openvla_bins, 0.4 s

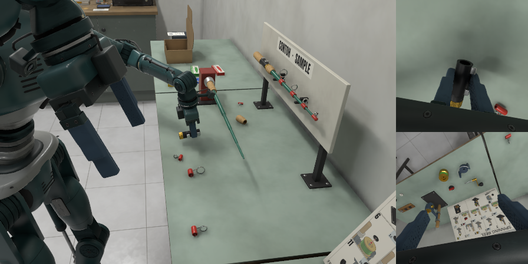R -98 9 438, 37 82 44, 12 -51 85, 110. L -18 -1 1223, 11 77 63, 18 60 -78, 24. Base. Camera 1505, 2 -85 -52

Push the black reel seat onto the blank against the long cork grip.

128 128 128 128 128 128 255 140 148 66 115 113 52 0 128 128 128
